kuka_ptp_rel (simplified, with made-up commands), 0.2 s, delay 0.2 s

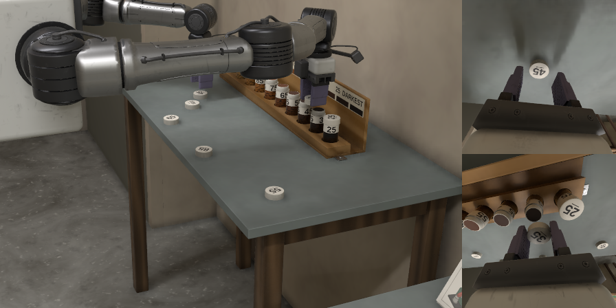R joints 92 11 -97 61 -84 85 -132, 648 -51 936, -1 0 -100, 1 -100 0, 38. L joints 69 59 -75 101 79 -89 42, 515 347 868, 0 0 -100, 1 -100 0, 53. Torso joints 426. Base. Camera -158 -1482 1518, 35 84 -41, 92 -38 1

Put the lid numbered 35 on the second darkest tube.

R: PTP_REL {A1 0.06, A2 -0.32, A3 0.09, A4 -0.72, A5 0.05, A6 0.18, A7 -0.39}
R: GRIP(28.1)
